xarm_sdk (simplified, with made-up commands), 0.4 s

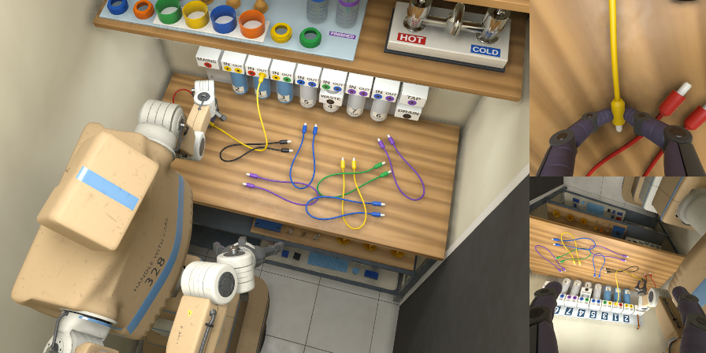R 297 38 536, -10 47 -87, -98 -21 0, 126, tips 0 -74 146, 0 74 147. L -52 635 16, -10 5 -99, -40 -92 0, 9, tips 0 14 145, 0 -12 146. Base. Camera 473 -274 1622, -15 41 -90, 97 23 -6
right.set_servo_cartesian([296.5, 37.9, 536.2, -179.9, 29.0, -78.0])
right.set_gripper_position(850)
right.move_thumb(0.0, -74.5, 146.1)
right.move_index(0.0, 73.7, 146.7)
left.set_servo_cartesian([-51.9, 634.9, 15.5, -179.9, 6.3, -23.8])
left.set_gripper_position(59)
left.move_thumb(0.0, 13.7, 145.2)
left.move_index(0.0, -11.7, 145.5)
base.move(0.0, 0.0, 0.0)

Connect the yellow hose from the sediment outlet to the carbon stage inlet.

right.set_servo_cartesian([296.8, 38.1, 536.2, -179.9, 29.0, -78.0])
right.move_thumb(0.0, -74.4, 146.1)
left.set_servo_cartesian([-48.3, 637.1, 72.2, -177.2, 8.9, -32.3])
left.set_gripper_position(0)
left.move_thumb(0.0, -10.4, 132.7)
left.move_index(0.0, 22.4, 125.3)
base.move(0.0, 0.1, 0.0)
